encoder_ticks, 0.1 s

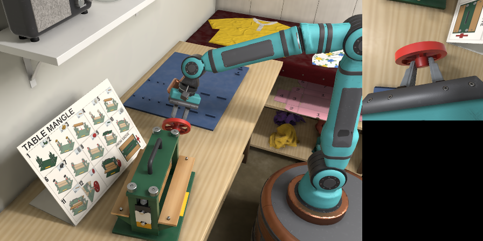R joints -11 0 112 21 57 68, 661 181 91, 17 34 -92, 89 34 29, 29. Base. Camera 299 1205 934, 25 -75 -61, -94 -33 1
1928,2042,3317,2291,2691,2817,29,0,0,2048

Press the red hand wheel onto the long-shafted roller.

1930,2064,3309,2389,2742,2840,18,0,0,2048
